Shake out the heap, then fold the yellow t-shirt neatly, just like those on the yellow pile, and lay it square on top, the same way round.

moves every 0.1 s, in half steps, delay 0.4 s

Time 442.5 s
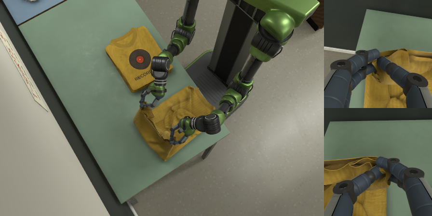C573 R478925383442567454438500578000t500502643i512506649m488517645e532933488 L512925338439567457442500581000t500506646i512494648m488493648e600933407

B452520488
B458517490
B464514491
B471511493
B478508495
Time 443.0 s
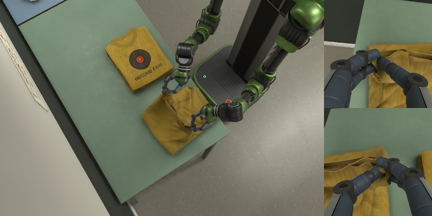C573 R506925401440567457442500581000t500502644i512506649m488517645e566933503 L538925354437567460446500584000t500506646i512494648m488493648e629933418

B487505497
B495502498
hold
hold
hold
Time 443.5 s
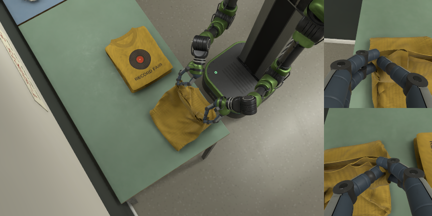C573 R522925410438567459444500583000t500502644i512506649m488517645e585933511 L553925362436567462449500586000t500507646i512494648m488493647e646933424

hold
hold
hold
hold
hold
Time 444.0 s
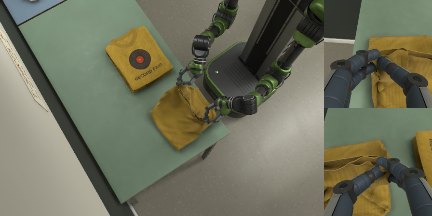C573 R522926411438567459445500583000t500502644i512506649m488517645e586933511 L552926363436567462449500586000t500507646i512494648m488493647e647933424

hold
hold
hold
hold
hold
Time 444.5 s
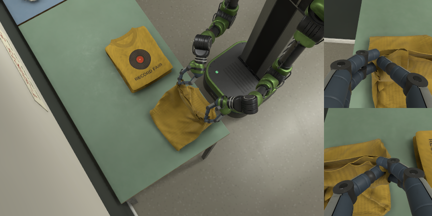C573 R523925411438567459445500583000t500502644i512506649m488517645e586933511 L553925363436567462449500586000t500507646i512494648m488493647e647933424

hold
R479492489497496503500 L481492490497498503500
R457484476494492507500 L463484480496496506500
R437480464493488509500 L448480470495496508500
R431478459493488509500 L443478468493496509500
R429478458493486509500 L441476467493494511500
